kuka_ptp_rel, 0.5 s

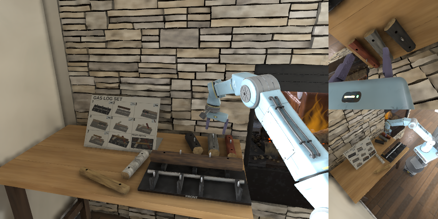R joints 40 51 -7 60 -9 79 10, 566 -436 164, 14 5 -99, 98 14 14, 72. Torso joints 488. Base. Camera 189 520 615, 52 -78 -33, -84 -55 -2

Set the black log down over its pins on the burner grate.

PTP_REL {A1 -4.64, A2 3.20, A3 0.35, A4 -4.45, A5 -3.57, A6 -9.97, A7 -5.15}
